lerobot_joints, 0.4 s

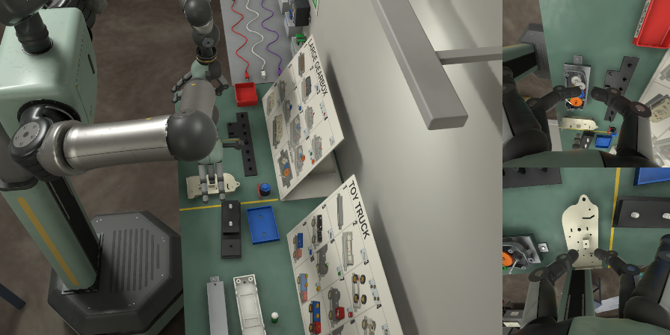R joints 112 19 -120 121 -62 6 -84, 416 -82 81, 1 -3 -100, 3 -100 3, 24, tips 0 -21 145, 23 102 129, 0 20 146, -23 103 129. L joints 119 39 -123 125 -66 13 -6, 422 186 124, -5 -1 -100, 100 3 -5, 13, tips 0 16 129, 23 -102 129, 0 -15 131, -23 -102 130. Torso joints 700. Base. Camera 445 -957 1251, 6 60 -80, 99 -10 0
{"right_j1.pos": 111.9, "right_j2.pos": 19.4, "right_j3.pos": -120.0, "right_j4.pos": 121.1, "right_j5.pos": -62.1, "right_j6.pos": 6.3, "right_j7.pos": -83.9, "right_grip.pos": 19, "right_thumb_x.pos": 0.0, "right_thumb_y.pos": -21.3, "right_thumb_z.pos": 144.9, "right_index_x.pos": 23.0, "right_index_y.pos": 102.5, "right_index_z.pos": 129.0, "right_middle_x.pos": 0.0, "right_middle_y.pos": 20.0, "right_middle_z.pos": 146.5, "right_ring_x.pos": -23.0, "right_ring_y.pos": 102.7, "right_ring_z.pos": 129.0, "left_j1.pos": 118.9, "left_j2.pos": 38.6, "left_j3.pos": -122.5, "left_j4.pos": 125.2, "left_j5.pos": -66.4, "left_j6.pos": 13.5, "left_j7.pos": -6.0, "left_grip.pos": 10, "left_thumb_x.pos": 0.0, "left_thumb_y.pos": 16.0, "left_thumb_z.pos": 129.1, "left_index_x.pos": 23.0, "left_index_y.pos": -102.4, "left_index_z.pos": 129.1, "left_middle_x.pos": 0.0, "left_middle_y.pos": -14.5, "left_middle_z.pos": 130.5, "left_ring_x.pos": -23.0, "left_ring_y.pos": -102.1, "left_ring_z.pos": 129.5, "t1.pos": 700.1, "forward.pos": 0.0, "left.pos": 0.0, "turn_left.pos": 0.0}

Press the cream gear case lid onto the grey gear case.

{"right_j1.pos": 110.3, "right_j2.pos": 19.1, "right_j3.pos": -121.0, "right_j4.pos": 120.6, "right_j5.pos": -61.3, "right_j6.pos": 4.3, "right_j7.pos": -84.3, "right_grip.pos": 19, "right_thumb_x.pos": 0.0, "right_thumb_y.pos": -21.0, "right_thumb_z.pos": 144.8, "right_index_x.pos": 23.0, "right_index_y.pos": 102.3, "right_index_z.pos": 129.3, "right_middle_x.pos": 0.0, "right_middle_y.pos": 20.1, "right_middle_z.pos": 146.4, "right_ring_x.pos": -23.0, "right_ring_y.pos": 102.5, "right_ring_z.pos": 129.7, "left_j1.pos": 126.8, "left_j2.pos": 49.8, "left_j3.pos": -127.2, "left_j4.pos": 122.0, "left_j5.pos": -72.5, "left_j6.pos": 17.3, "left_j7.pos": -22.2, "left_grip.pos": 10, "left_thumb_x.pos": 0.0, "left_thumb_y.pos": 15.9, "left_thumb_z.pos": 129.1, "left_index_x.pos": 23.0, "left_index_y.pos": -102.5, "left_index_z.pos": 129.0, "left_middle_x.pos": 0.0, "left_middle_y.pos": -14.7, "left_middle_z.pos": 130.5, "left_ring_x.pos": -23.0, "left_ring_y.pos": -102.2, "left_ring_z.pos": 129.4, "t1.pos": 700.0, "forward.pos": 0.0, "left.pos": 0.1, "turn_left.pos": 0.0}
